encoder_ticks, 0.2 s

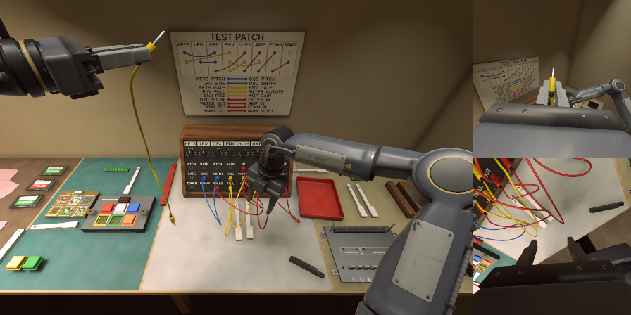R joints 16 44 53 92 139 -77 87, 449 -71 199, -13 15 -98, -61 -79 -3, 61. L joints 76 40 136 91 145 -45 -8, 423 157 641, 62 -78 -5, -78 -63 0, 12. Torso joints 545. Base. Head 0 42. Camera 56 1 746, 74 0 -67, 0 -100 0
2227,2552,2645,3098,3633,1176,3034,61,2916,2508,3596,3086,3693,1535,1954,12,545,0,0,2048,2047,2526

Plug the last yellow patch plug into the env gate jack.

2257,2569,2649,3083,3696,1175,3069,72,2799,2516,3542,3112,3672,1591,1975,0,546,0,0,2048,2045,2526
